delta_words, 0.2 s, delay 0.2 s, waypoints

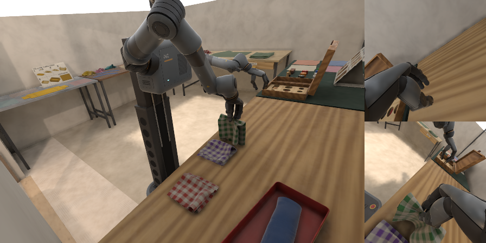R 200 439 807, -6 100 -7, 63 9 77, 2, tips 17 35 124, 24 54 125, 6 53 125, -13 49 121. L 464 415 1143, 18 98 -11, -87 21 44, 28, tips 17 -25 124, 26 -69 125, 6 -69 125, -15 -69 121. Base. Camera 1379, -5 47 88, 99 11 0

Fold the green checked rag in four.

R right 21 down 18 away 28 tipnear 2 tipleft 1 close 2t503527489i499483493m500491496r500498499 L down 1 away 1 tipaway 0 open 1t500500500i500500500m500500500r500500500 B500500500
